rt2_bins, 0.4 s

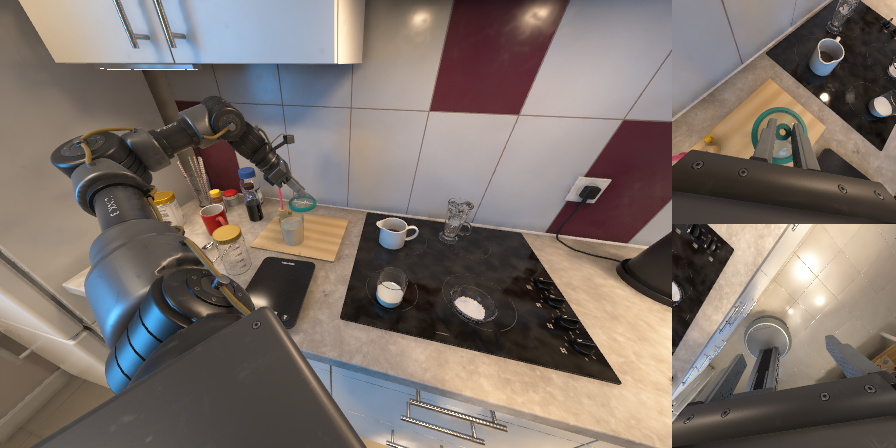R 408 -288 350, 0 0 -100, 0 -100 0, 110. L 429 623 189, 56 -24 -79, -40 -92 0, 21. Base. Head 50 36. Camera 106 67 519, 52 62 -59, 77 -64 0

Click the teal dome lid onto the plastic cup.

0 128 128 128 128 128 128 0 99 132 123 128 128 140 219 128 128 128 128 128
